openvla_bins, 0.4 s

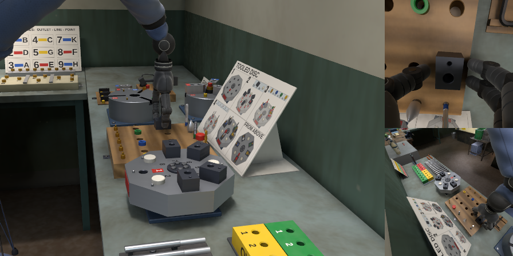R -104 -31 1527, -3 94 33, -25 -33 91, 56, tips 0 -40 176, 15 38 178, -15 39 178. Camera 1356, 3 -94 -33

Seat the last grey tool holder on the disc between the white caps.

128 128 128 128 128 128 71 128 132 128 128 123 128 128 123 128
